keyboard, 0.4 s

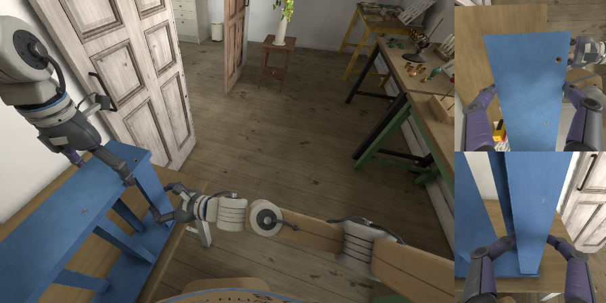R -194 486 248, -88 36 32, 34 0 94, 43, tips 0 -28 145, 0 31 145. L -253 316 222, 1 100 0, 95 -1 -32, 102, tips 0 59 146, 0 -60 147. Base. Camera 671, 0 75 66, 100 0 0

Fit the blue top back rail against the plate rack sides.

R> d1 f1 w1 q5 x15 L> x15
